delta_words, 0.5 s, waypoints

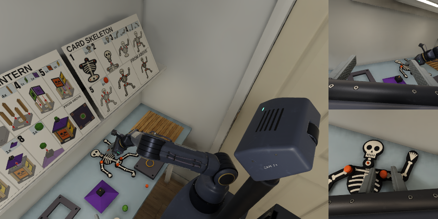R -226 1030 671, -70 71 7, 9 -1 100, 31. L -214 806 203, -52 7 85, 85 -6 52, 110. Base. Camera 1053, 7 70 71, 100 -10 0

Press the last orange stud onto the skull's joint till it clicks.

R right 16 up 21 near 13 tipaway 0 L right 0 tipaway 0 B500500500
